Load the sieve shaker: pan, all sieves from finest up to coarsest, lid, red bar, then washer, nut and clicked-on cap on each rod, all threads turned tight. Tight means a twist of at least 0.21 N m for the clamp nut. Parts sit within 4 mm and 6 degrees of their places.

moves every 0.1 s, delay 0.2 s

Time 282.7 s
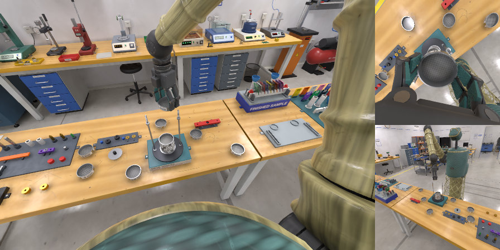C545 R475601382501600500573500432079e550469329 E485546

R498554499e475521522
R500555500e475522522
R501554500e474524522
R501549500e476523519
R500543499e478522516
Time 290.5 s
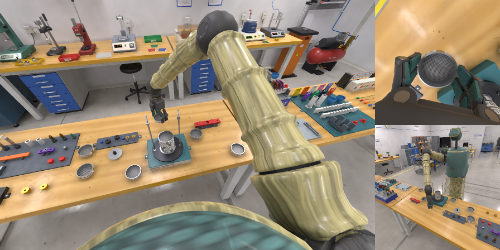C545 R457661430500600501573501432080e524525368 E485546

R509453470
R509453470e517457479
R509454470e519460478
R509454471e519461476
R509453470e519462474
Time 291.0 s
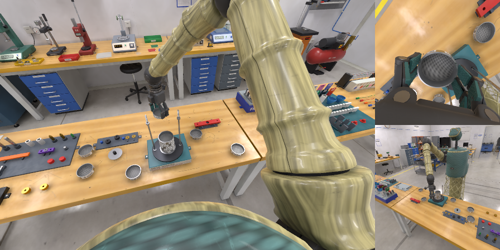C545 R462636415500600501573501432080e532500357 E485546

R509454469e519464474
R510457467e519465472
R511467464e518469473
R512481460e514474475
R512501460e507483483
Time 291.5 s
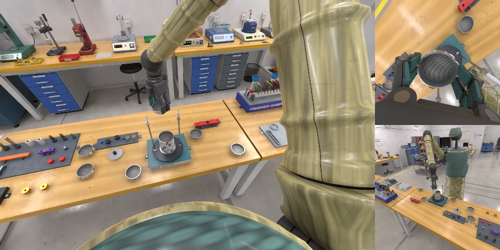C545 R467614398500600501573501432080e542481342 E485546

R510520464e498493492
R507537475e488505503
R504546485e480514512
R502547494e478519517
R500542498e479519516
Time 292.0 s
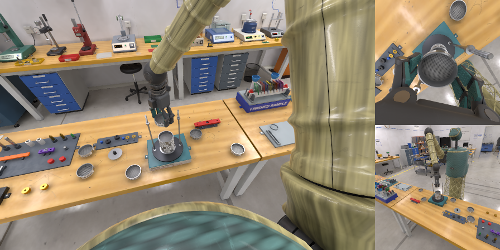C545 R472627382500600500573500432080e539479339 E485546

R500531499e484516512
R500519500e490510507
R500508500
R500502499
hold
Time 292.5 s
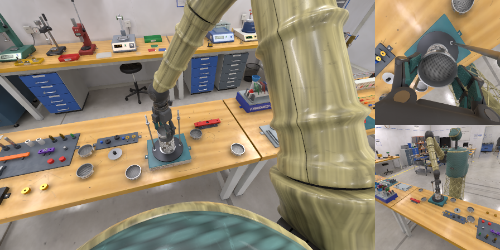C545 R472641381500600500573500432080e531486345 E485546

hold
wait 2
R500505500
R499511500
R499513500
R500512500
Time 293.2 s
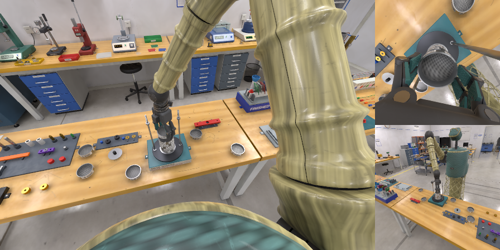C545 R472643381500600500573500432080e530487346 E485546

R500510500
R500508499500500500513
R500505500
hold
hold
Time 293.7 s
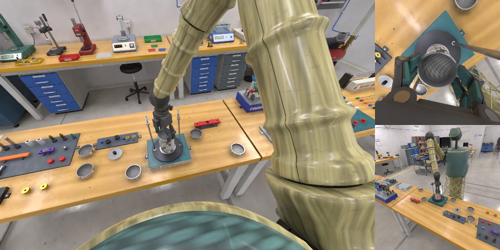C545 R472649381500600500573500432092e527490348 E485546

hold
hold
R499493499
R500484499e509491495
R500471500e516484490
R500461500e521479485
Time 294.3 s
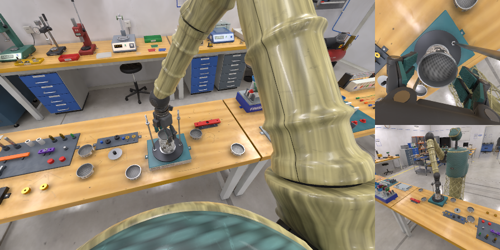C545 R472647381500600500573500432094e529488346 E485546

R500452500e525476482
R500447500e527475480
R500446500e527477479
R499447500e526479479
R500450500e523482480
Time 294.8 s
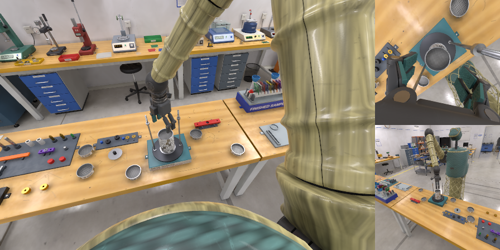C545 R472624381500600500573500432094e541476336 E485546

R499457500e519485483
R499469500e513490488
R500480501e508494493
R500491501e504497497
Re501499499
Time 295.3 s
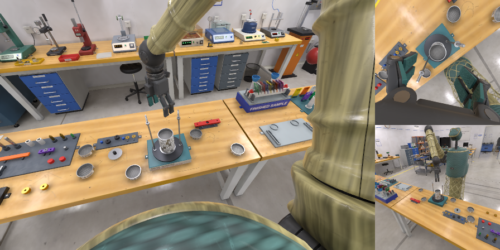C545 R472601381500600500573500432094e550469328 E485546

hold
hold
B500500501
B500500510
B500500526
R497500499 B500500544
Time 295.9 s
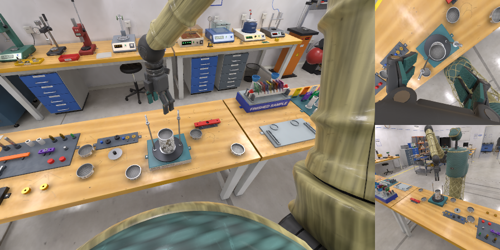C545 R472600381500600500573500432094e550469328 E485546

B500500556
B500500562
R499500500 B500500560
B500500552
B500500538
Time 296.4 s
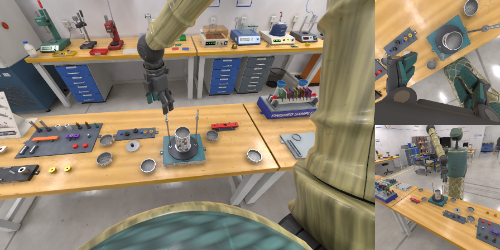C545 R472600381500600500573500432094e548469329 E485546

B500500520
R502499499
R503499500
hold
hold
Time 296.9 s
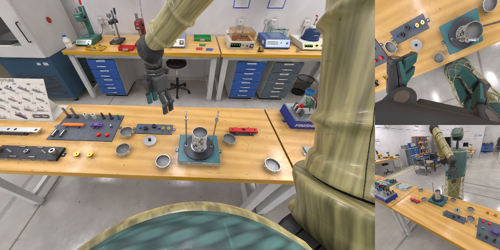C545 R472600381500600500573500432094e550468328 E485546

hold
R500500499
hold
hold
hold
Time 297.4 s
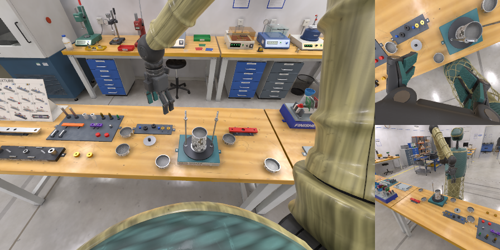C545 R472600381500600500573500432094e550469328 E485546

R499500500
R498502501
R491508504500501500500
R482516508500502500500
R472526514500503500500
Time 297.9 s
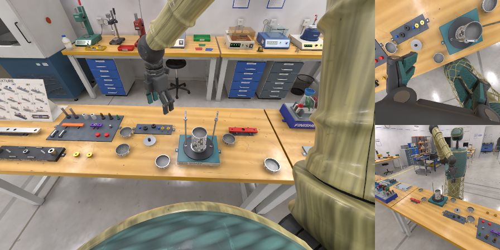C545 R471600382500600500573500432094e548469329 E485546

R465533518500503500500e461524523
R462537519500504500500e459529525
R462537519501504500500e459530523
R462537519501504500500
R462536518501504501500
